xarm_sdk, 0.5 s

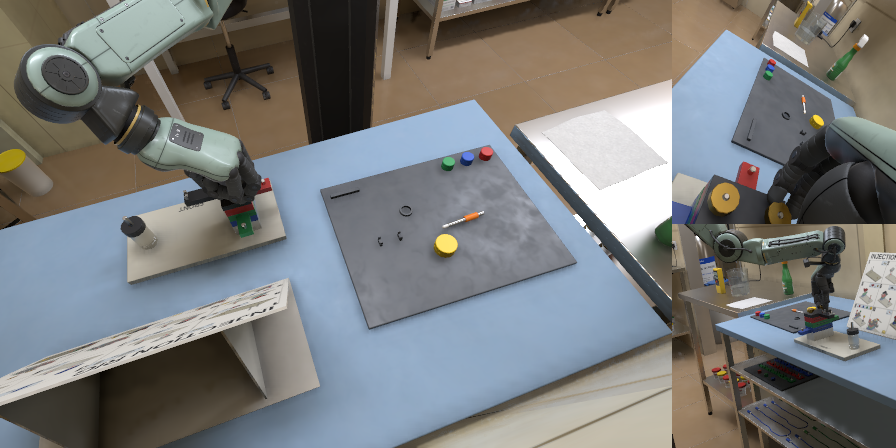R 620 -23 131, 0 0 -100, -23 97 0, 17, tips 19 38 148, 31 74 150, 8 73 149, -13 49 75. Base. Camera 936 246 600, -51 -14 -85, -20 98 -4
arm.set_servo_cartesian([620.2, -22.8, 131.2, 179.8, -0.1, -166.8])
arm.set_gripper_position(122)
arm.move_thumb(19.4, 38.1, 147.9)
arm.move_index(31.0, 74.2, 149.5)
arm.move_middle(7.7, 73.3, 149.3)
arm.move_ring(-13.3, 48.7, 74.9)
base.move(0.0, 0.0, 0.0)

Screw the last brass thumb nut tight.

arm.set_servo_cartesian([619.0, -22.6, 131.2, 179.9, -0.1, -213.2])
arm.set_gripper_position(12)
arm.move_thumb(21.2, 53.9, 143.1)
arm.move_index(29.7, 65.3, 146.7)
arm.move_middle(7.7, 64.6, 146.5)
arm.move_ring(-13.3, 49.9, 69.5)
